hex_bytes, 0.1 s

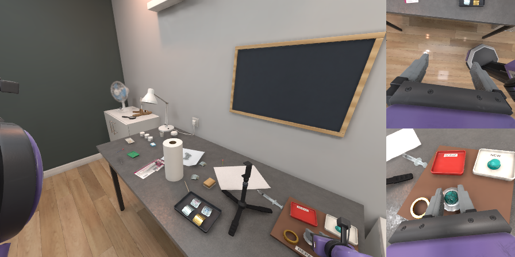R 456 585 381, 23 58 78, 96 0 -28, 33. L -393 192 298, 28 92 27, 64 3 -77, 94. Base. Camera 628, 0 37 93, 100 0 0

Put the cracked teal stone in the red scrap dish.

8048007FE800800800C66800800800800800800000800800800
